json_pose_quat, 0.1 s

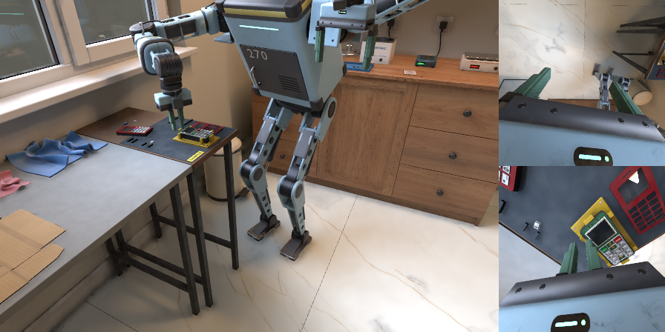R 484 -108 824, -1 0 -100, -95 31 1, 17. L 366 415 1093, 0 0 -100, 0 -100 0, 110. Base. Camera 1106 766 1288, -64 -56 -52, -65 76 -3
{"right": {"position": [0.484, -0.108, 0.824], "rotation": [0.003, 0.587, -0.809, -0.003], "gripper": 0.017}, "left": {"position": [0.366, 0.415, 1.093], "rotation": [0.001, -1.000, 0.000, 0.000], "gripper": 0.110}, "base": [0.000, 0.000, 0.000]}

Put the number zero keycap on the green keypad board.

{"right": {"position": [0.513, -0.142, 0.821], "rotation": [0.003, 0.430, -0.903, -0.002]}, "left": {"position": [0.365, 0.415, 1.094]}}
